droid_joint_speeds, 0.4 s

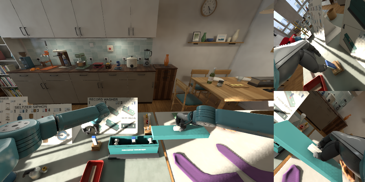R joints 94 61 -105 114 48 -58 69, 509 -273 225, 0 0 -100, 100 0 0, 11, tips 16 33 124, 21 58 126, 4 59 126. L joints 80 26 -94 71 56 -103 138, 542 279 156, 0 0 -100, 2 -100 0, 24, tips 16 -20 124, 15 -74 125, 7 -43 74. Torso joints 362. Base. Camera 141 -3 685, 88 -3 -48, -3 -100 0

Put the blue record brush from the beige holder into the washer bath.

[0.00, 0.00, 0.00, 0.00, 0.00, 0.00, 0.00, 1.00, 0.000, 0.000, 0.000, 0.000, 0.000, 0.000, 0.000, 0.000, 0.000, -0.09, -0.05, -0.02, -0.11, -0.06, 0.11, -0.01, 0.82, -0.001, -0.007, -0.001, 0.000, 0.007, -0.001, 0.000, 0.000, 0.000, 0.000, 0.000, 0.000, 0.000]
